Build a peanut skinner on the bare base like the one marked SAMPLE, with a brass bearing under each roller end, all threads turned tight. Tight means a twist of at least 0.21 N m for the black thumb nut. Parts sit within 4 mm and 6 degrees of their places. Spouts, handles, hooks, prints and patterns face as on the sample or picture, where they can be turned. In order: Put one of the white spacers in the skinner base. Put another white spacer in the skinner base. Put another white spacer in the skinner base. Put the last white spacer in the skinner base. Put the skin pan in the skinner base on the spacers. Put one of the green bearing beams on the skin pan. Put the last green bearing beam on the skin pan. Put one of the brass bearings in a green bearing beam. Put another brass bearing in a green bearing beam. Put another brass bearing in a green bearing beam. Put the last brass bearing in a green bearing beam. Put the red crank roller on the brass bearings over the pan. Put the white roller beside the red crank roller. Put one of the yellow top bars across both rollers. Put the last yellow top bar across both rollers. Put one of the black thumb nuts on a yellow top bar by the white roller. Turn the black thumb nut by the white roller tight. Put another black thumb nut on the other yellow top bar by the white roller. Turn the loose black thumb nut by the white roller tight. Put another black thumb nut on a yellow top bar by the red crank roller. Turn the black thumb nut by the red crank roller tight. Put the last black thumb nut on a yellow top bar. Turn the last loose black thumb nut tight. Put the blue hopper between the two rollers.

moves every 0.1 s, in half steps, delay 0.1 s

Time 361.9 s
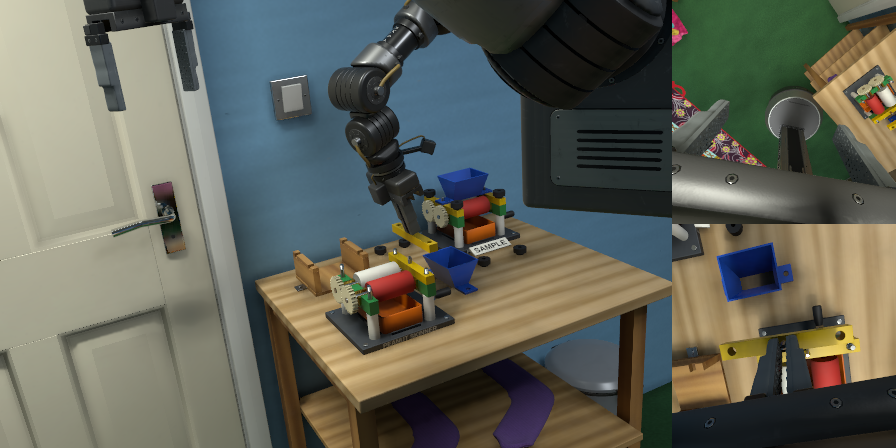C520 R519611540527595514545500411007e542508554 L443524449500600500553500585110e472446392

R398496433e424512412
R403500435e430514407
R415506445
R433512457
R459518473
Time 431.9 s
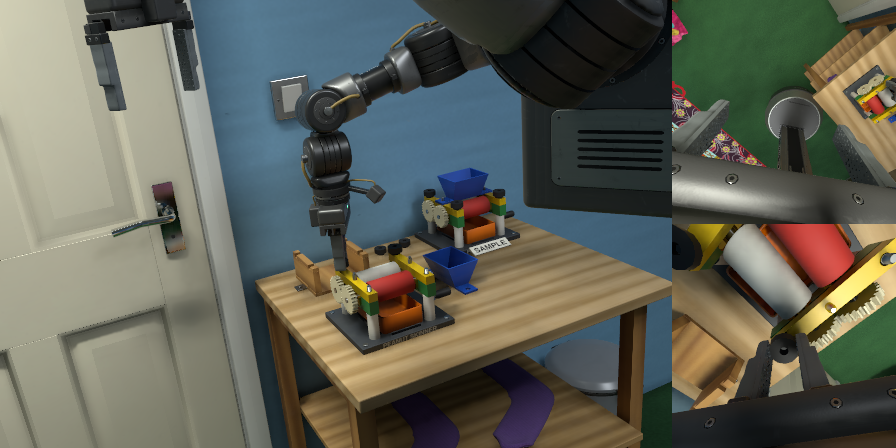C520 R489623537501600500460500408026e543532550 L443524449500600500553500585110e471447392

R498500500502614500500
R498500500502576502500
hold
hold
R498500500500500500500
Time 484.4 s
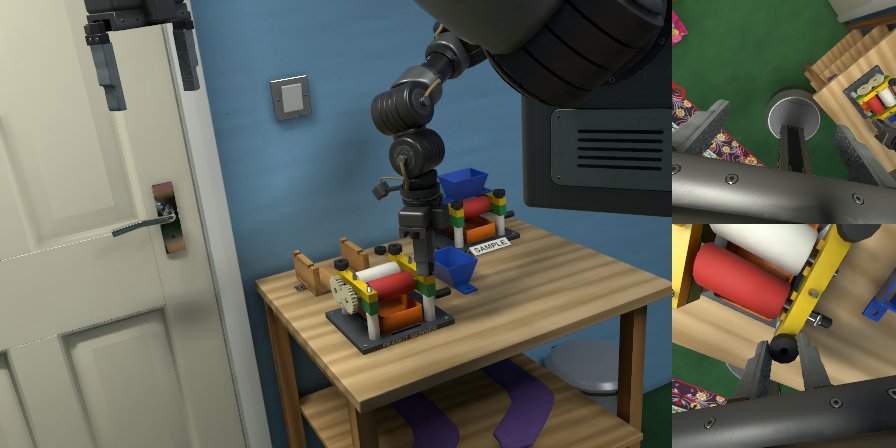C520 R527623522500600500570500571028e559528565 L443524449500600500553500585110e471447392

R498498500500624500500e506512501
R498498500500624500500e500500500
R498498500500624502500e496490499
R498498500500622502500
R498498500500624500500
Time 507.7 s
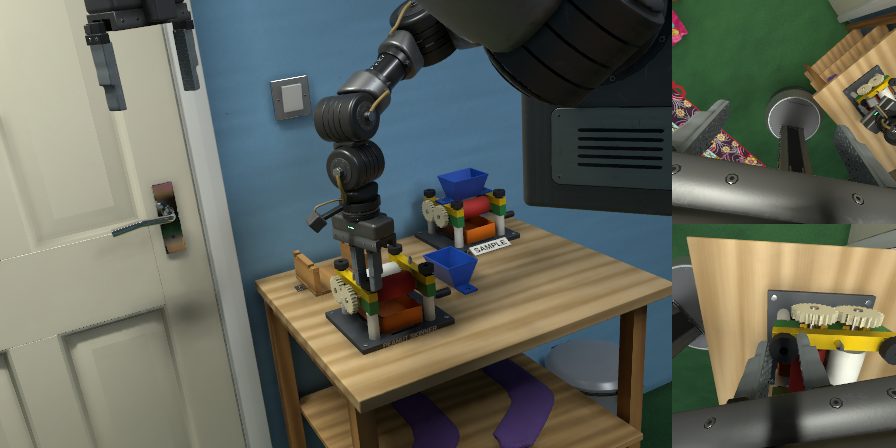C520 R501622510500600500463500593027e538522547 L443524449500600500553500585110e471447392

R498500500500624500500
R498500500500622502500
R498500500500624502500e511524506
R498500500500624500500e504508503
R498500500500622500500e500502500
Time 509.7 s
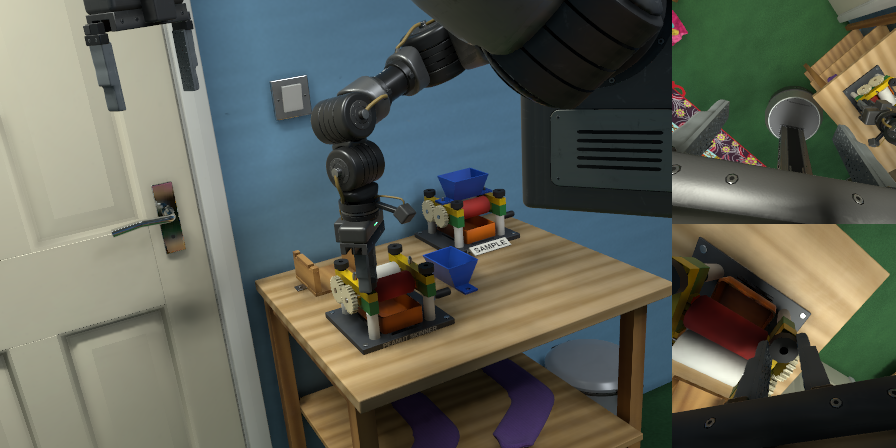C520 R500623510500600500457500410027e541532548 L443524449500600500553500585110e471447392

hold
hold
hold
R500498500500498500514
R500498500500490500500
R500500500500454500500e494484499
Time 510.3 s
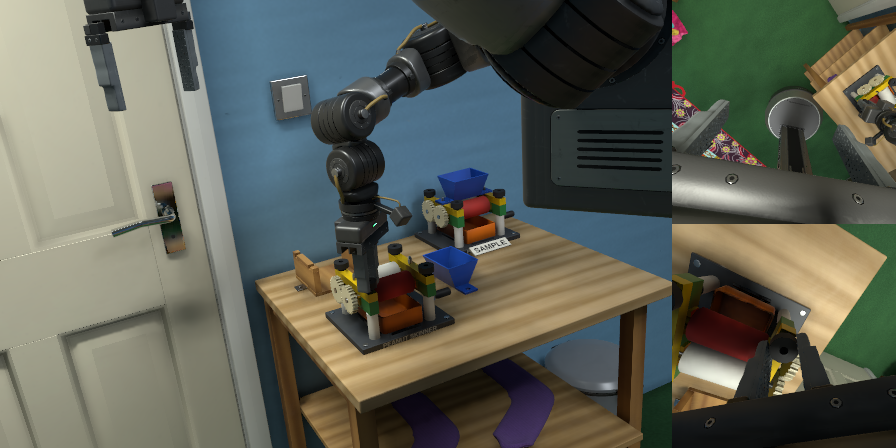C520 R500622510500600500456500410041e541532548 L443524449500600500553500585110e471447392

R500500500500412500500
R500500500500386500500
R502500498500378500500
R502500500500378500500e485470493
R500500498500378500500
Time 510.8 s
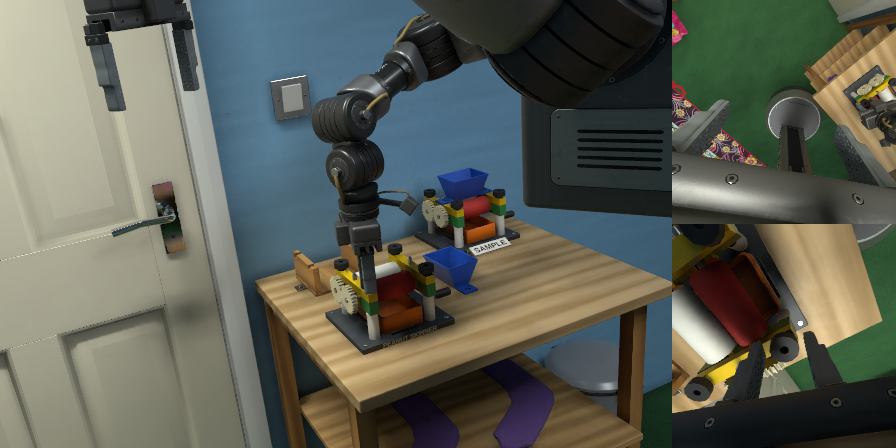C520 R500623510500600500532500405041e539526548 L443524449500600500553500585110e471447392

R500498500500378500500
R500498498500378500500
R500500500500378500500e486470489
R500500500500378500500
R500500500500378500500
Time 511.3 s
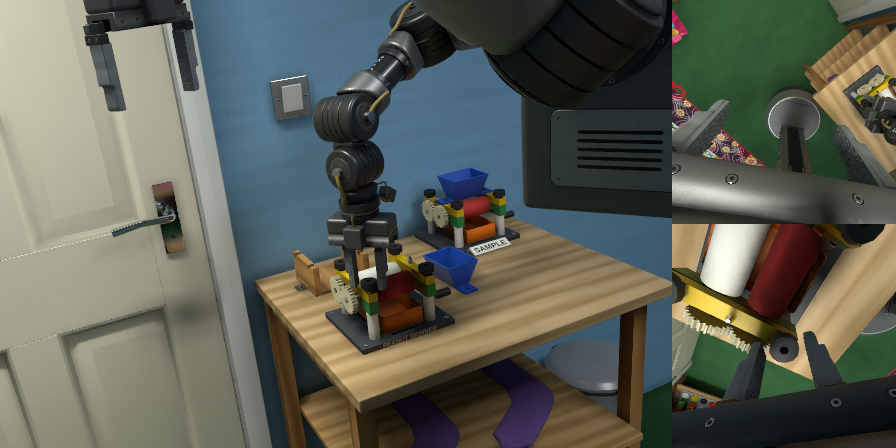C520 R500623510500600500598500479041e536519545 L443524449500600500553500585110e471447392

R500498500500378500500
R500500500500378500500
R500500500500380502500e495484495
R502500500500378500500e502502502
R502498500500378500500
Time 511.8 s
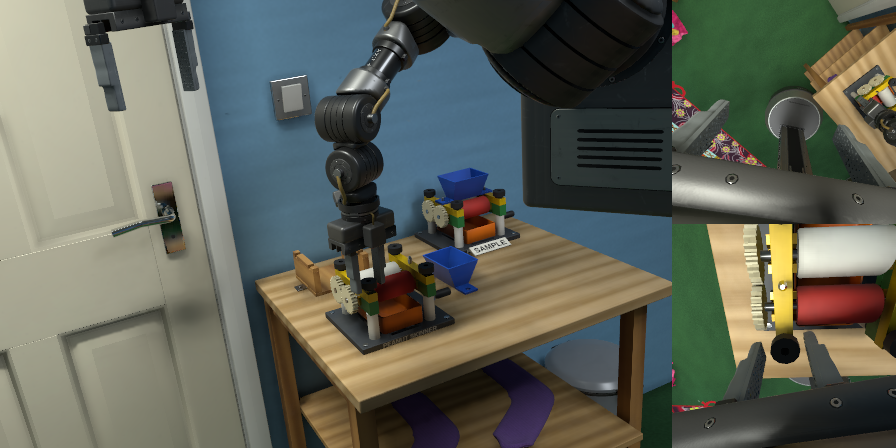C520 R500623510500600500568500573041e534515544 L443524449500600500553500585110e471447392

R500500500500380500500e500502500
R500498500500378500500e500500500
R500500500500378500500e504502503
R500500500500378500500e500500500
R500500500500378500500e500498500
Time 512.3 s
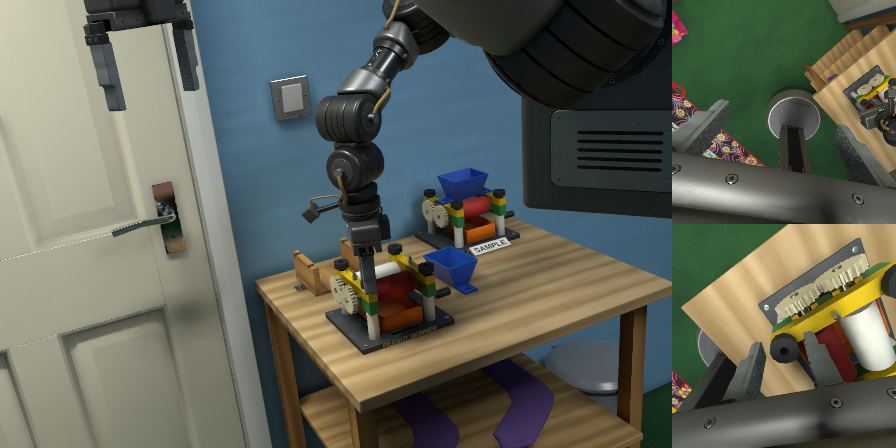C520 R500622510500600500472500596041e534515544 L443524449500600500553500585110e471447392

R502502500500380500500e502506502
R500498500500378500500
R500498500500378500500e500500500
R500498500500378500500
R500500500500378500500
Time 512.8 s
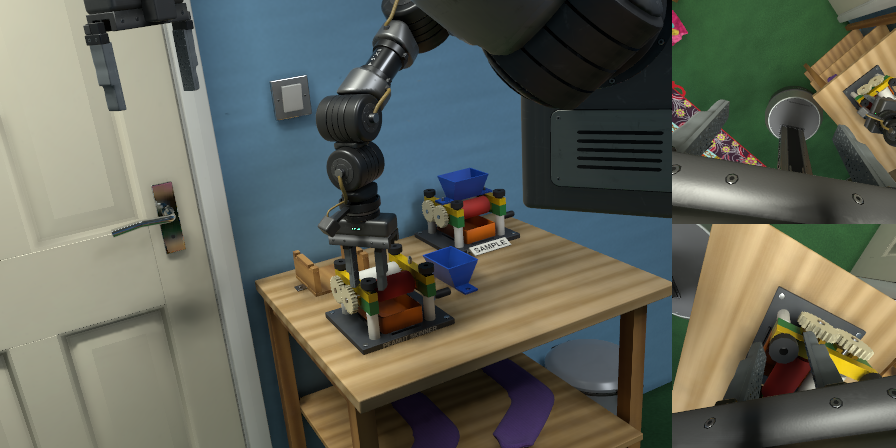C520 R500623510500600500401500516041e534514544 L443524449500600500553500585110e471447392

R500500500500376500500
R500500500500386500500
R500500500500424500500
hold
hold
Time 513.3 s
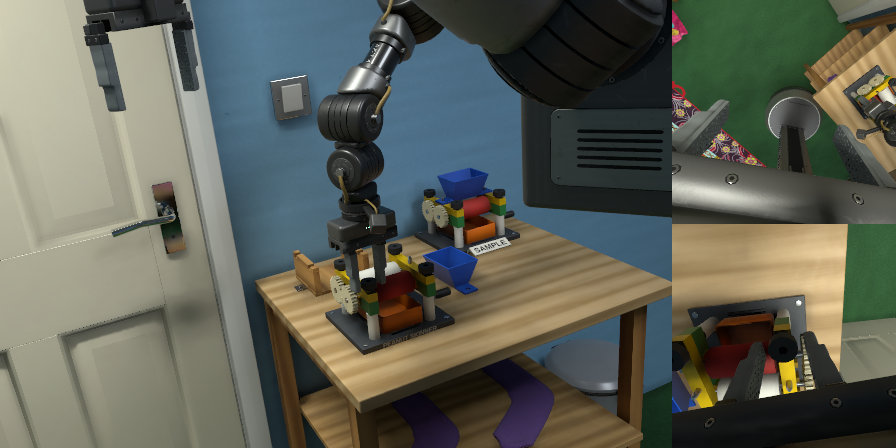C520 R500623510500600500417500444041e532510541 L443524449500600500553500585110e471447392

R500500500500500500500
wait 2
R500498500500500500477
R502498500500508500500
R502500500500546500500
R500500500500590500500
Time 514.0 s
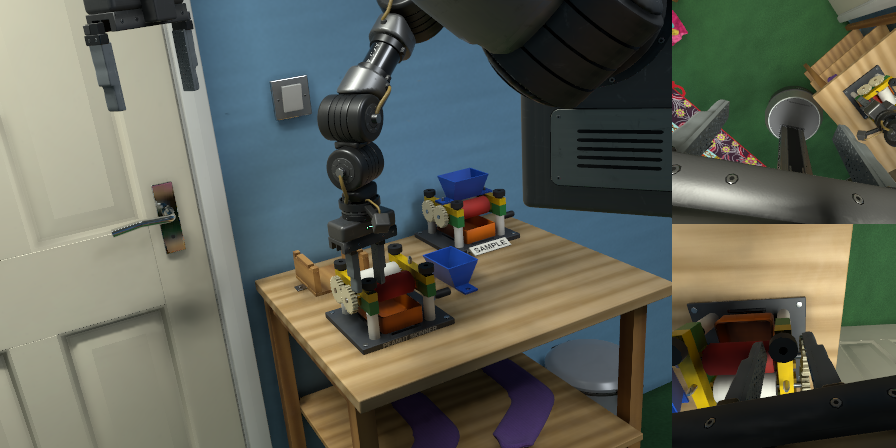C520 R500622510500600500412500453028e532510541 L443524449500600500553500585110e471447392

R500502500500616500500
R500502500500622500500
R500500500500622500500
R500500500500622500500
R500500500500622500500
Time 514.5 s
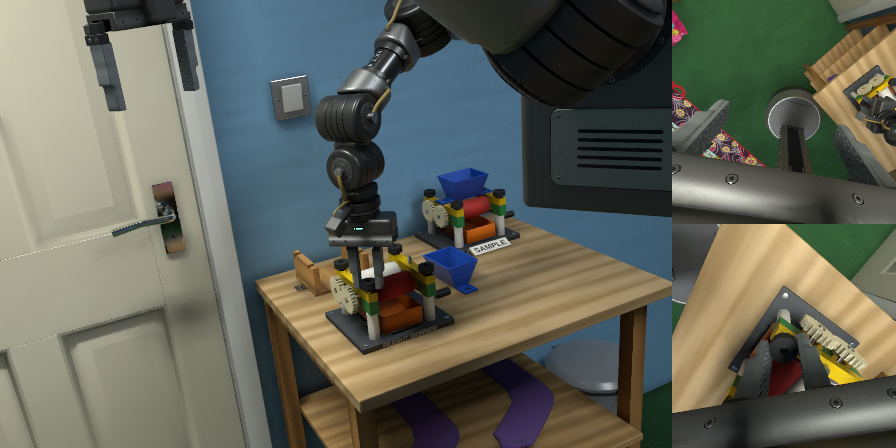C520 R500623510500600500413500549028e536518545 L443524449500600500553500585110e471447392

R500500500500622500500
R498500500500622500500
R498500500500622500500
R498500500500622500500
R498500500500624500500
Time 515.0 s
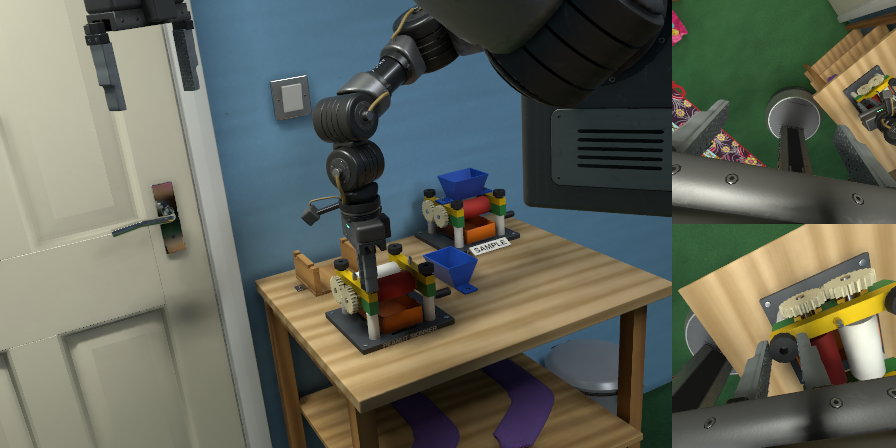C520 R500623510500600500508500600028e539525547 L443524449500600500553500585110e471447392

R498500500500624500500e509524504
R498500500500622500500e507516504
R500500500500622500500e504504503
R500500500500622500500e500500500
R500500500500622500500e498496500
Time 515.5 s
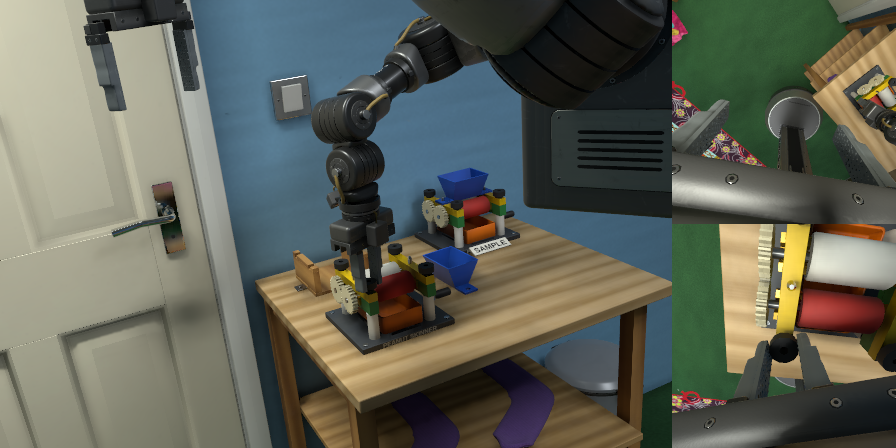C520 R500623510500600500585500553028e540529548 L443524449500600500553500585110e471447392

R500500500500622500500
R500500500500622500500e498496500
R500500500500622500500
R500500500500624500500e495492497
R500500500500624500500
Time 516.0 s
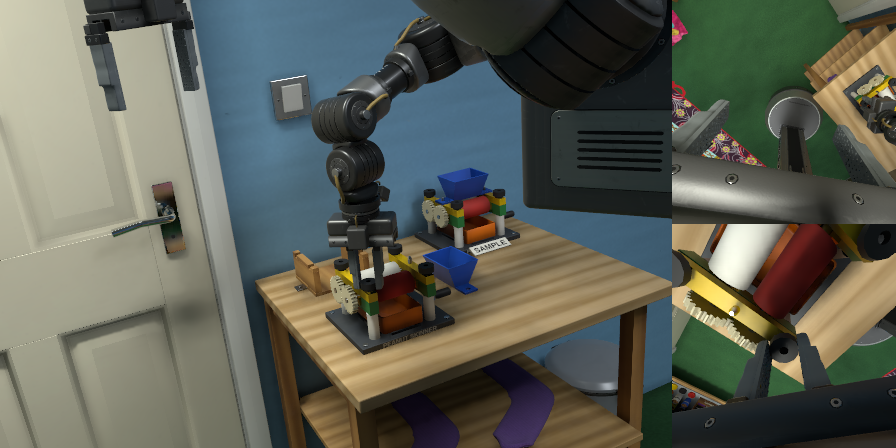C520 R500623510500600500589500454028e540529548 L443524449500600500553500585110e471447392

R500500500500622500500e496498497
R500500500500622500500e500502500
R500500500500622500500e498494500
R500500500500622500500e496498497
R500500500500622500500
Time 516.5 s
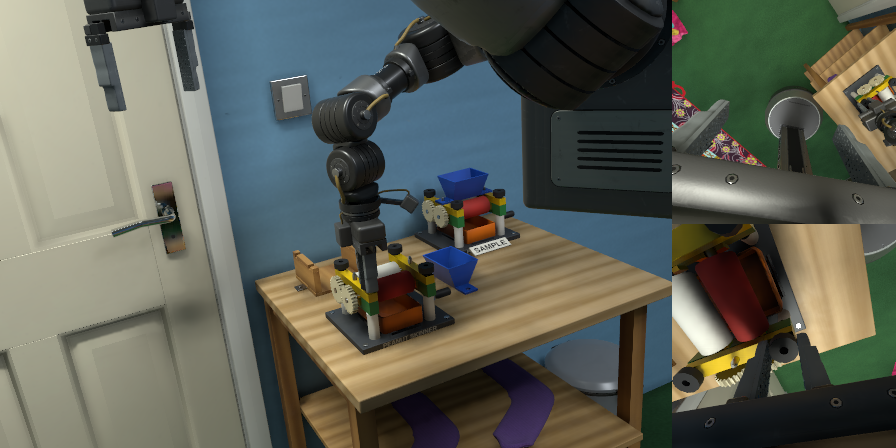C520 R500623510500600500496500400028e540529548 L443524449500600500553500585110e471447392

R500500500500616500500
R500500500500578500500
R500500500500532500500
hold
hold
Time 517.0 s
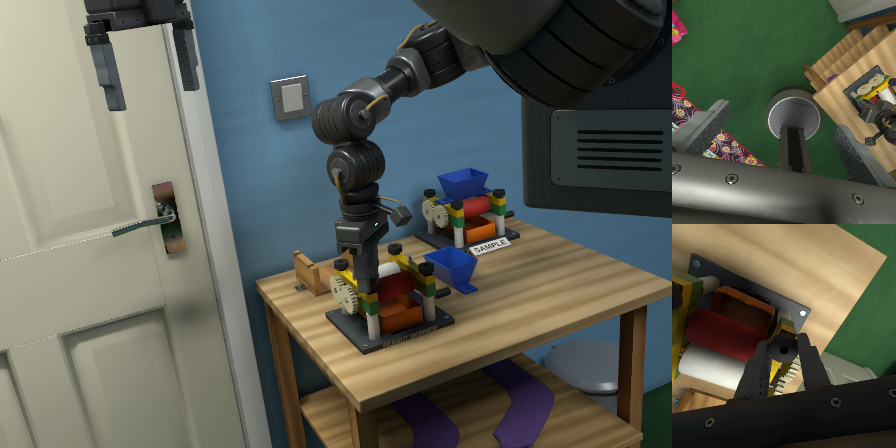C520 R500623510500600500453500412028e541532548 L443524449500600500553500585110e471447392

hold
R500500500500500500513
R500500500500492500500
R500500500500454500500
R500500500500410500500e489478496
R500500500500384500500
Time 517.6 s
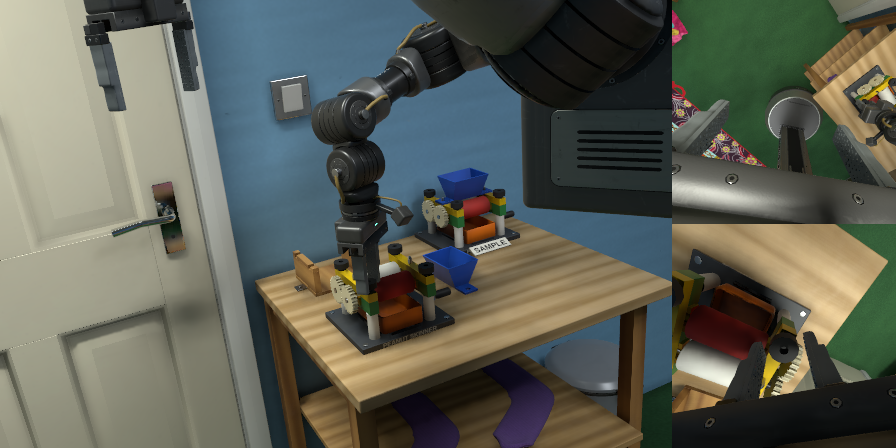C520 R500623510500600500470500404041e541530548 L443524449500600500553500585110e471447392

R500500500500378500500
R500500498500380500500e487472493
R500500498500378500500
R500498500500378500500
R502500500500378500500e489470494
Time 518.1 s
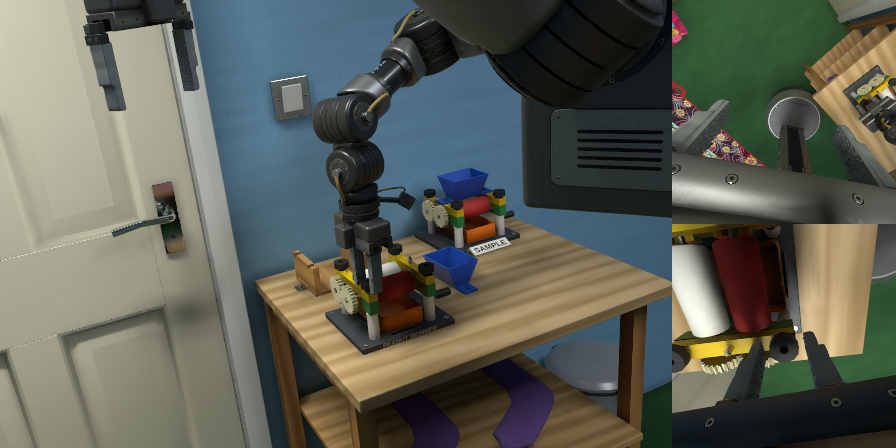C520 R500623510500600500574500432041e538523547 L443524449500600500553500585110e471447392

R500500500500376500500
R500500500500378500500
R500498500500378500500e488470489
R502498500500378500500
R502500500500380500500e495482495
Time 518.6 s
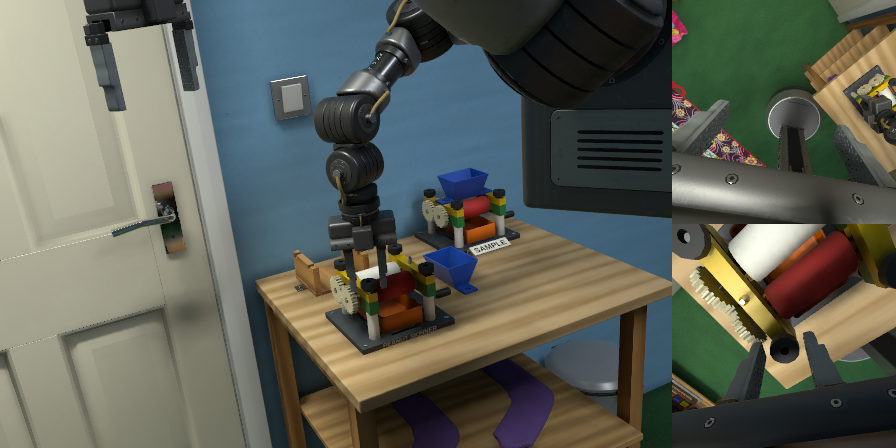C520 R500623510500600500598500519041e535516544 L443524449500600500553500585110e471447392

R500500500500378500500
R500500500500378500500e498498498
R500498500500378500500e498498498
R500500500500378500500e505508505
R500500500500378500500
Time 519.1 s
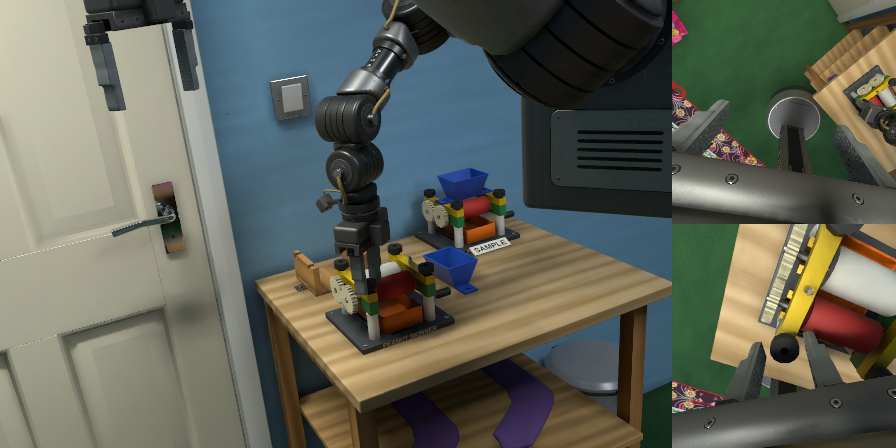C520 R500623510500600500534500594041e534515544 L443524449500600500553500585110e471447392

R502500500500378500500e502502502
R500498500500378500500e504496503
R500500500498380500500e504498503
R500500500500378500500e504500503
R500500500500376500500
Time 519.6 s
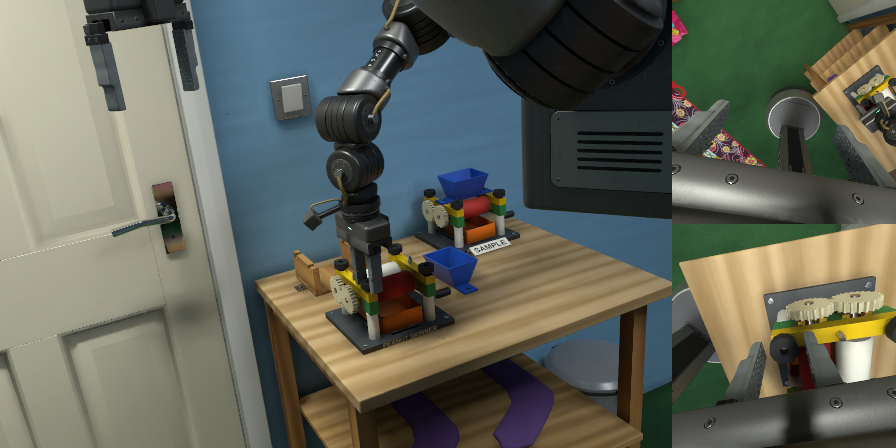C520 R500623510500600500437500577041e534515544 L443524449500600500553500585110e471447392

R500500500500378500500e500502500
R500498500500378500500e500500500
R502500500500378500500e502506502
R500500500500378500500
R500500500500386500500
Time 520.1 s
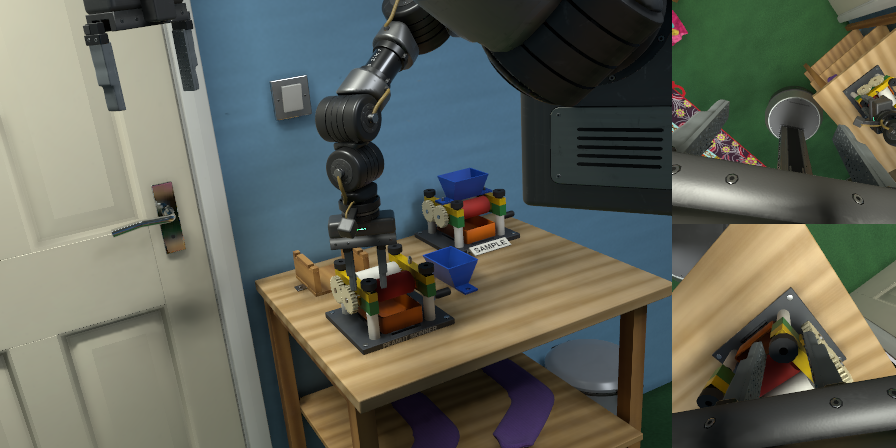C520 R500623510500600500403500475041e534514543 L443524449500600500553500585110e471447392

R500498500500422500500
hold
R500500500
hold
hold
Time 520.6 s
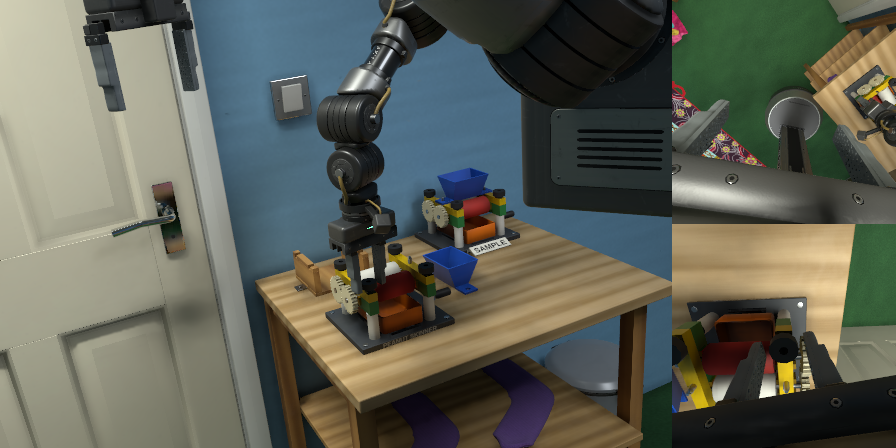C520 R500623510500600500417500444041e533512542 L443524449500600500553500585110e471447392

R500500500500500500478
R500500500500508500500
R500500498500546500500
R500500500500590500500
R500500500500616500500
R500500500500622500500
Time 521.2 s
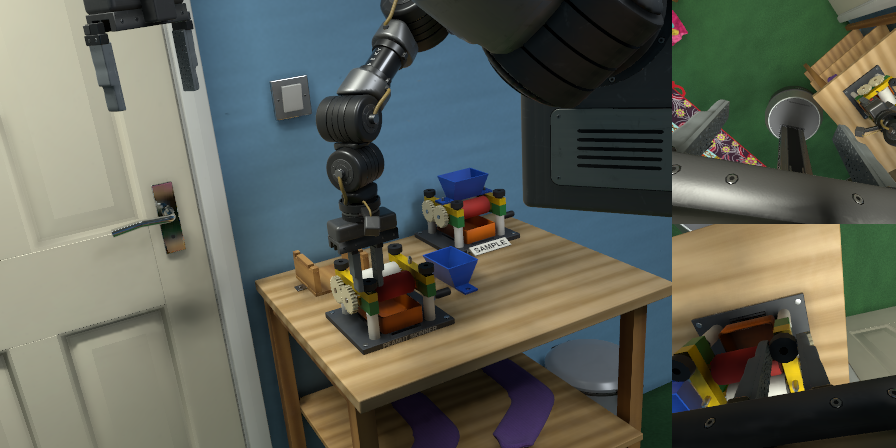C520 R500623510500600500402500479027e535516544 L443524449500600500553500585110e471447392

R500500500500622500500
R498500500500624500500
R498500500500622502500
R498500500500622502500
R498500500500622502500
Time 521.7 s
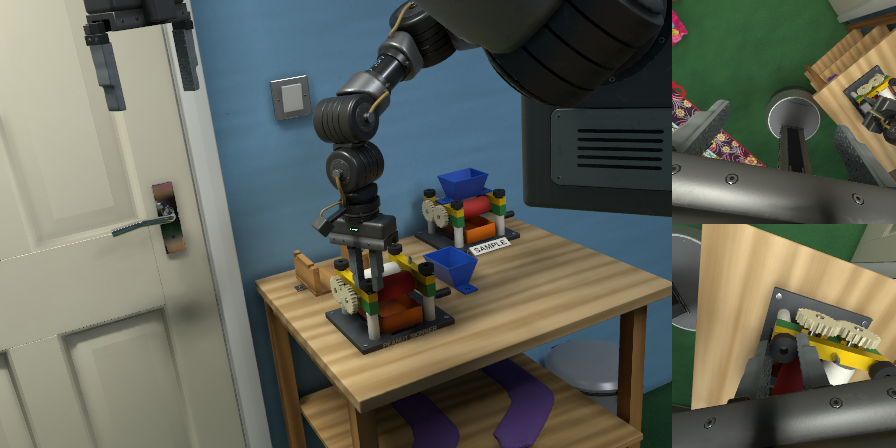C520 R500623510500600500440500580027e538524547 L443524449500600500553500585110e471447392

R498500500500622500500
R498500500500622500500
R500500500500624500500e506522501
R500500500500624500500e500504500
R500500500500622500500
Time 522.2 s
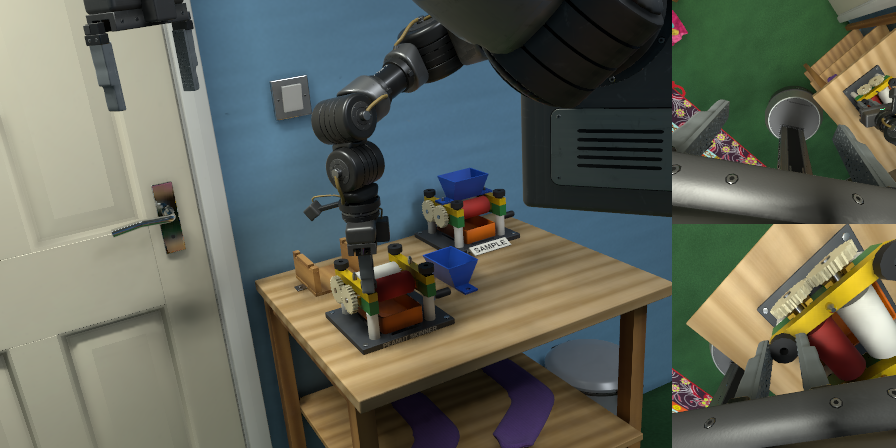C520 R500623510500600500539500592026e540529548 L443524449500600500553500585110e471447392

R500500500500622500500e500500500
R500500500500622500500e500500500
R500500500500622500500e495492497
R500500500500622500500e496498497
R500500500500624500500
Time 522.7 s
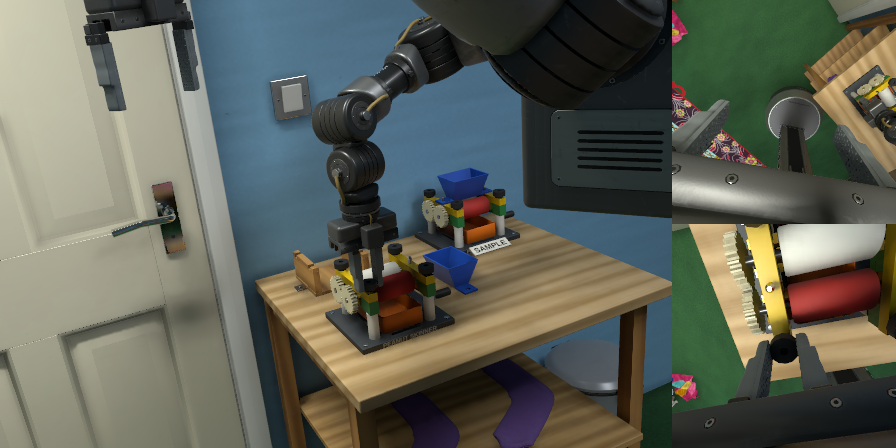C520 R500623510500600500597500524026e540529548 L443524449500600500553500585110e471447392

R500500500500624500500e502506500
R498500500500624500500e500500500
R498500500500622500500e495492497
R498500500500622500500
R498500500500622500500e500498500
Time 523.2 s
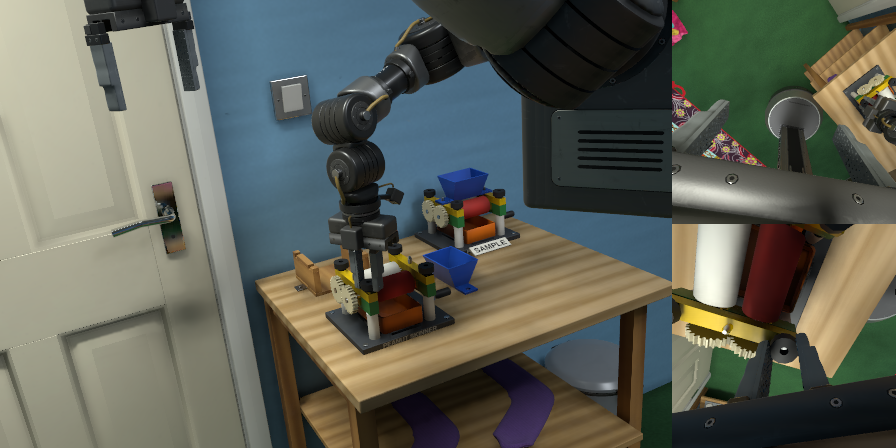C520 R500623510500600500569500428026e540530548 L443524449500600500553500585110e471447392

R498500500500622500500e500500500
R498500500500624500500e498494500
R498500500500622500500e500502500
R498500500500616500500
R498500500500578500500
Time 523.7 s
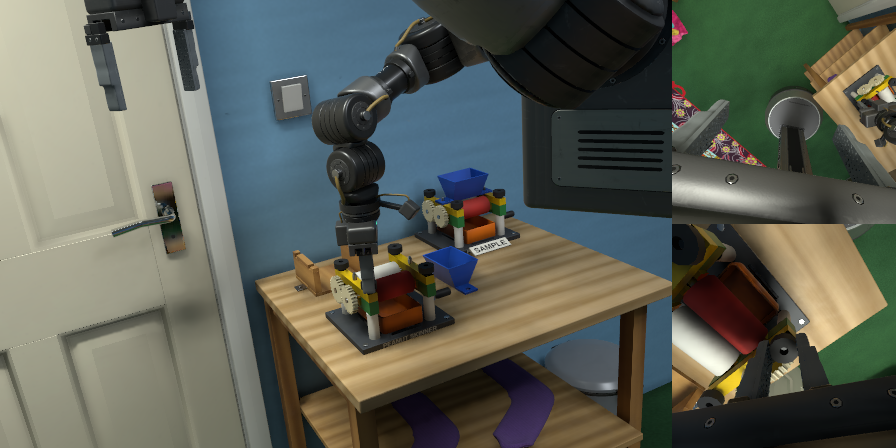C520 R501623510500600500474500403026e541530548 L443524449500600500553500585110e471447392

hold
hold
hold
R498500500500500500515
R498500500502492500500
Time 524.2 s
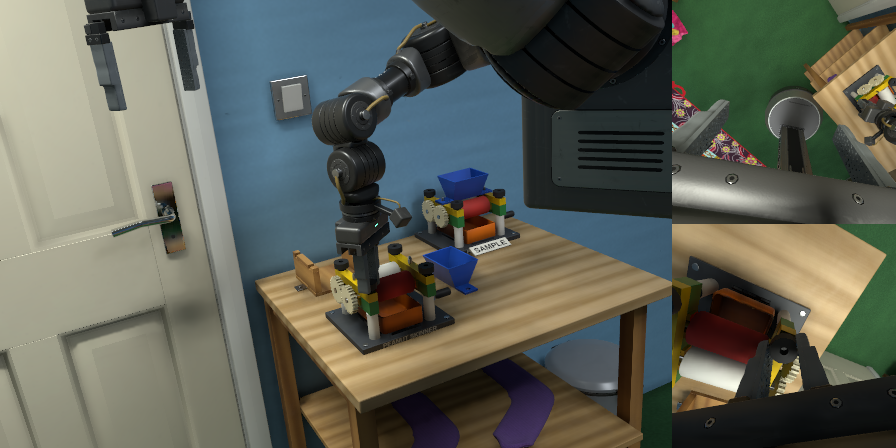C520 R500623510500600500451499413026e541532549 L443524449500600500553500585110e471447392

R500500500502452500500
R502500500500408498500e492476498
R502500500500382498500
R500500500500378500500
R500500498500378500500e487470493
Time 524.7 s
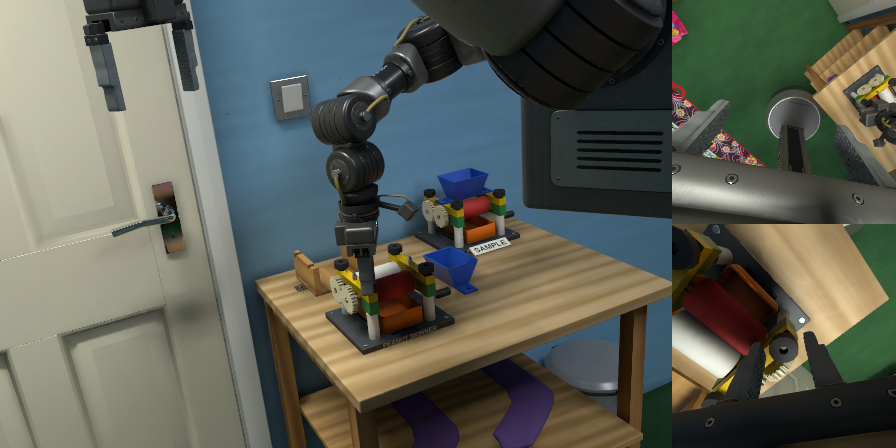C520 R500623510500600500509500400041e539527548 L443524449500600500553500585110e471447392

R500498500500380500500
R500500500500378500500
R500500500500378500500e488468491
R500500500500378500500
R500498500500378500500
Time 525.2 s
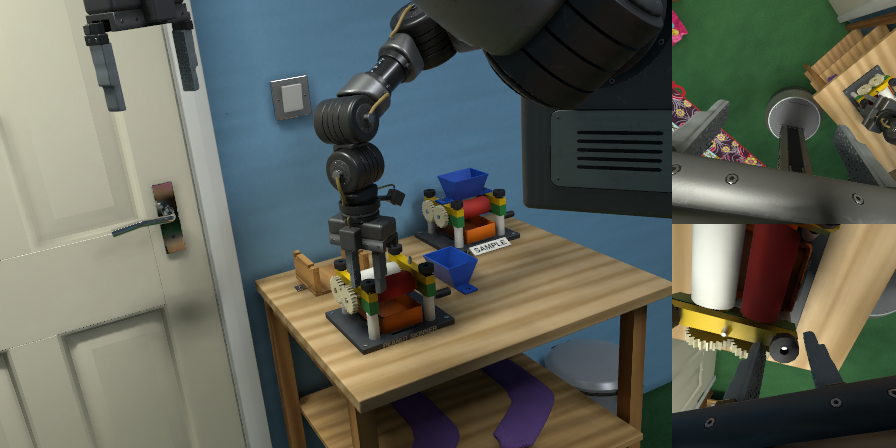C520 R500623510500600500590500457041e536519545 L443524449500600500553500585110e471447392

R502500500500378500500
R502500500500378500500
R500498500500378500500e495486495
R500498500500376500500e500496500
R500500500500376500500
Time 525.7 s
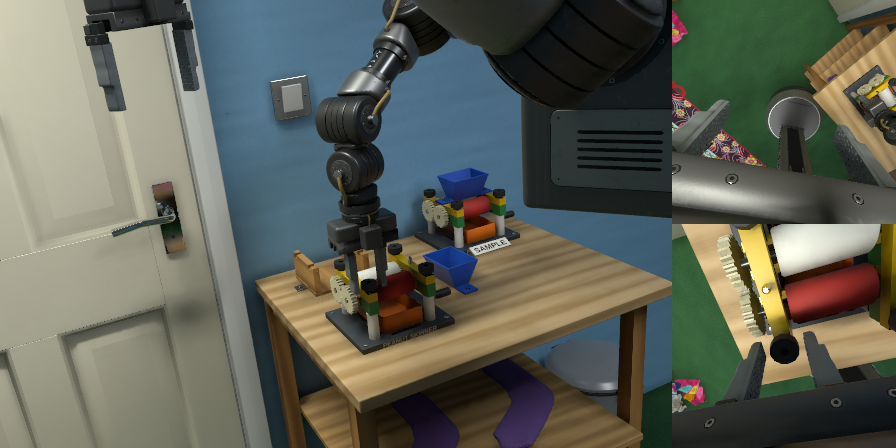C520 R500623510500600500583500556041e534515544 L443524449500600500553500585110e471447392

R500500500500378500500e504502503
R500500500500378500500
R500500500500378500500e500504500
R500500500500378500500e500500500
R500500498500378500500e505504505
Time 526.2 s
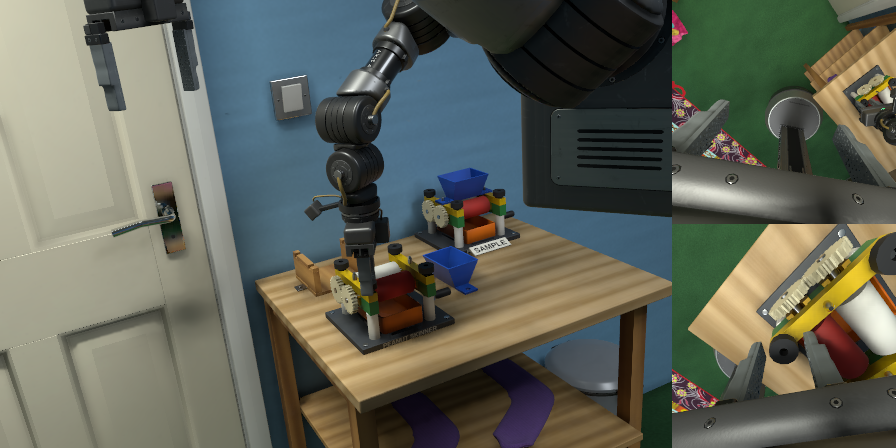C520 R500623510500600500483500599041e534515544 L443524449500600500553500585110e471447392

R502500500500378500500e502506502
R500498500500378500500
R500500500500378500500e498496498
R500500500500378500500e500498500
R500500500500376500500e502506502
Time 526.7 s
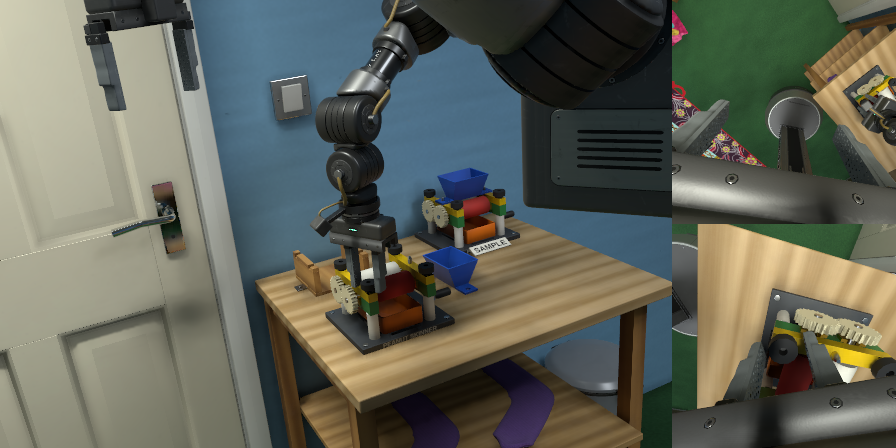C520 R500623510500600500411500545041e534515544 L443524449500600500553500585110e471447392

R500498500500378500500
R500500500500378500500
R500500500500386500500
R500500500500422500500
R500498500
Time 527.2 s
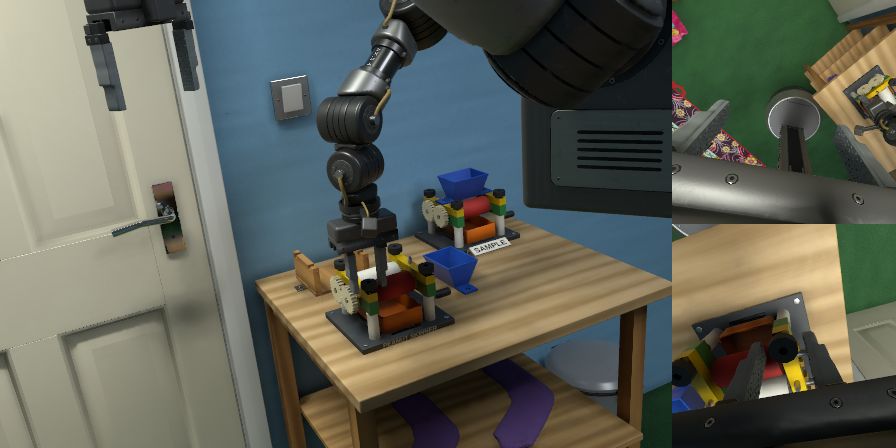C520 R500623510500600500416500446041e532511542 L443524449500600500553500585110e471447392

hold
hold
hold
R500500500500500500477
R500500498500508500500
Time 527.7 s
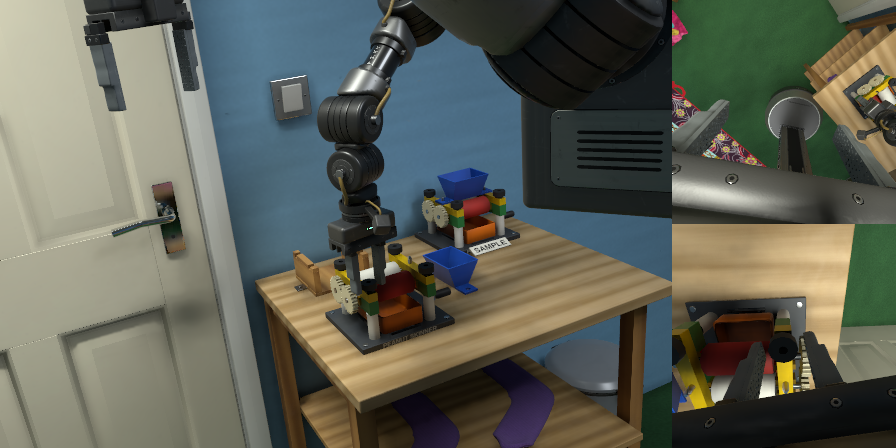C520 R500623510500600500418500443041e532511542 L443524449500600500553500585110e471447392

R500500498500546500500
R500500500500590500500
R500500498500616500500
R498500498500624500500
R498500498498622500500
